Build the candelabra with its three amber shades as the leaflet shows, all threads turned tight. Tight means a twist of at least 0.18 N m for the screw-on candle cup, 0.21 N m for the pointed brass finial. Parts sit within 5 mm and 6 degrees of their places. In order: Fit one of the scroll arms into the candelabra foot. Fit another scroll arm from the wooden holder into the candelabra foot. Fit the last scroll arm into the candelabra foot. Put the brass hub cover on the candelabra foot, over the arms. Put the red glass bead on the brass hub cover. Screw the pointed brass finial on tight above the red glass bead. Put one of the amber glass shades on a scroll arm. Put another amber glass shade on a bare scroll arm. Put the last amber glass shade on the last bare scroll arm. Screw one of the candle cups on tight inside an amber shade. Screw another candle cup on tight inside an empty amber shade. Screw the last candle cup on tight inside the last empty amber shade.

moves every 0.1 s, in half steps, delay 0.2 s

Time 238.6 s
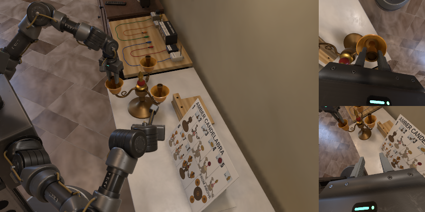C546 R490713427503567574600500495044e457694327 L442748531500600500413500550031e378657534

L500502500500488500510
L500502500500470500507
L500502500500436500500
L500500502502406500500
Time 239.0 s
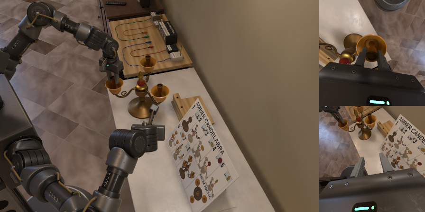C546 R490713427503567574600500495044e457694327 L442748531500600500414500550031e378657534

L500498502502388500500
L500498500500384500500
L500500498500386500500
L500500500500386500500
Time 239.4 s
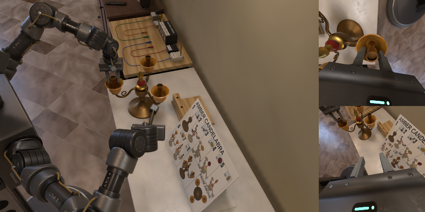C546 R491713427503567574600500495044e457694327 L442748531500600500401500486038e379660537

L500500500500386500500
L498500502500386500500
L498500500500386500500e505512509
L500500500500386500500e502506504
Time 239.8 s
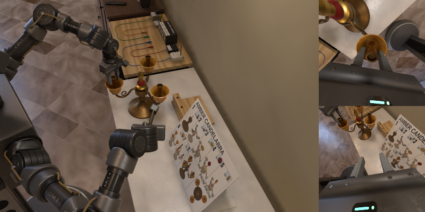C546 R491713427503567574600500495044e457694327 L442748531500600500442500419038e380665542

L500500500500386500500e502500498
L500500500500386500500e500498498
L500500500500388500500
L498500500500388502500e502498496
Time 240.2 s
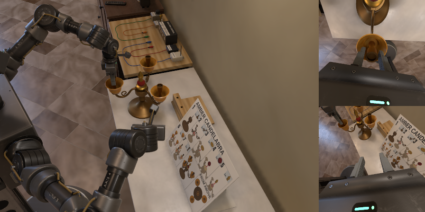C546 R491714427503567574600500495044e457694327 L442748531500600500508500400038e381667543

L498500502500386502500
L500498500502384500500e500496496
L500500500502386500500e500502500
L500498500500386500500e500498498
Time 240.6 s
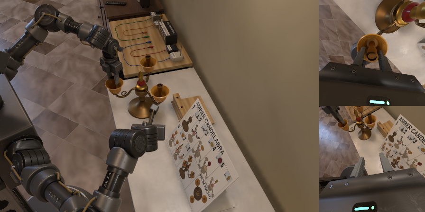C546 R491713427503567574600500495044e457694327 L442748531499600500583500444038e381667543

L498500500500386500500e500500500
L500500500500384500500e500500500
L500500500500386500500e500498498
L500500500500386500500e500500500
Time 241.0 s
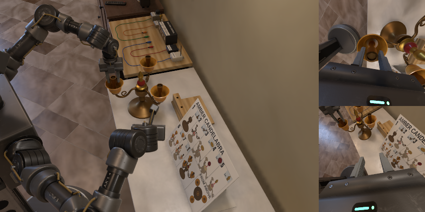C546 R491713427503567574600500495044e457694327 L442748531500600500598500520038e381667543

L498500500500386500500e500498500
L498500500500386500500e500498500
L498500500500386500500e500500500
L500500500500386500500e500500498
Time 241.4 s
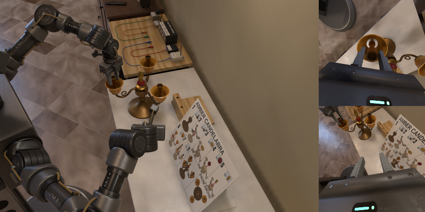C546 R491713427503567574600500495044e457694327 L442748531500600500554500584038e381667543

L500500500500386500500
L500498500500390500462e503510506
L500500502500416500500e502504502
L500500502500452500500
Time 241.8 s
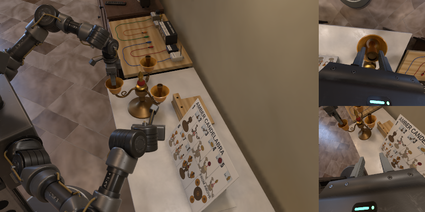C546 R491713427503567574600500495044e457694327 L442748531500600500477500597038e381667543

L500500500500516500500e497486490
L500500500500572500500
L500500500500606500500
L500500500500612500500
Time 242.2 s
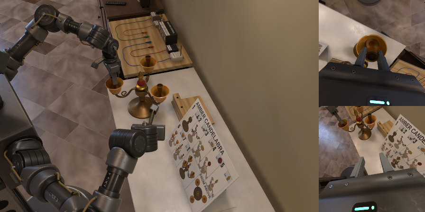C546 R491713427503567574600500495044e457694327 L442748531500600500462500593031e381667543

L500500500500612500500
L500500500500610500500
L500500500500612500500
L500500500500612500500
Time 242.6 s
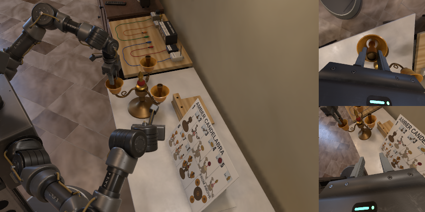C546 R490713427503567574600500495044e457694327 L442748531500600500538500593031e380663540

L500500500500610500500e499494494
L500500500500610500500e500502502
L500500500500612500500
L500500500500612500500e500500500
